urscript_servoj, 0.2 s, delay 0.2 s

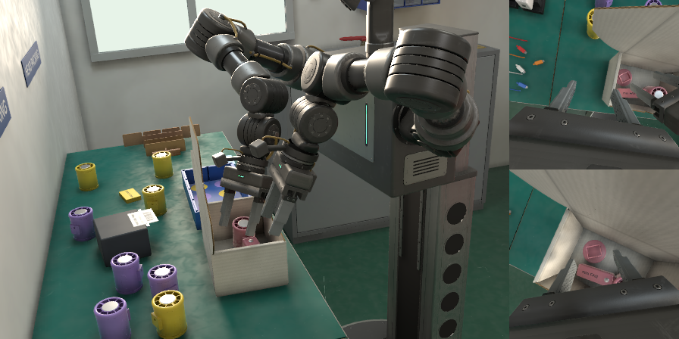R joints 118 -9 -109 110 -60 -8 3, 466 87 113, 40 20 -89, 44 -90 -1, 68. L joints 131 42 -109 142 -71 1 -3, 447 239 192, 41 -9 -91, -21 -98 0, 64. Torso joints 627. Base. Camera 812 1123 697, -33 -86 -39, -92 38 -7
servoj([2.0620, -0.1574, -1.9017, 1.9249, -1.0431, -0.1474, 0.0597]) # right
rq_move(98) # right
servoj([2.2834, 0.7293, -1.9013, 2.4731, -1.2358, 0.0151, -0.0498]) # left
rq_move(106) # left
set_torso([0.627])
set_base([0.000, 0.000, 0.0000])

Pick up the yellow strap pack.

servoj([2.2112, 0.0135, -1.8207, 2.1984, -1.0990, -0.0597, 0.2255]) # right
rq_move(52) # right
servoj([2.2839, 0.7273, -1.9008, 2.4744, -1.2360, 0.0151, -0.0465]) # left
set_base([0.000, 0.000, 0.0002])
